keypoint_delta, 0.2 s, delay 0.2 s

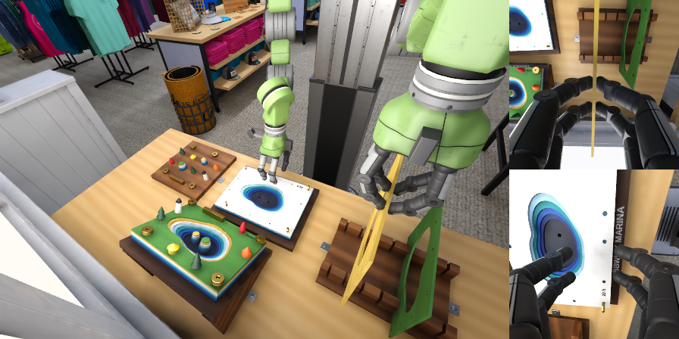R 11 535 508, -6 99 -9, 49 11 87, 50, tips 18 -33 146, 18 33 146, -18 33 146, -18 -33 146. L 164 269 198, 0 100 1, 84 1 -54, 0, tips 18 7 146, 18 -7 146, -18 -7 146, -18 7 146. Base. Camera 622, -7 71 70, 100 10 0

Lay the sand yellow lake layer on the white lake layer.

R531510542447420409438492393t500500500i500499500m500500500r500500500 L463451502498500496503500502t500480488i500530481m500529483r500470481 B500500500
